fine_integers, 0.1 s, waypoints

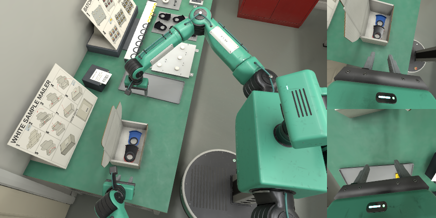R 608 -317 105, 0 1 -100, 100 -6 0, 75. L 580 140 180, -2 -56 -83, -100 3 1, 39. Base. Camera 426 306 1143, 3 -47 -88, -99 -11 2
60756,-31673,10511,-22762,-21489,-96,7520,58041,13998,18006,18538,-19032,5569,3922,0,0,0

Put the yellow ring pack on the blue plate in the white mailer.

65852,-40621,9886,-22729,-21604,-52,7120,58047,14092,17899,18543,-19033,5549,3922,44,24,-2
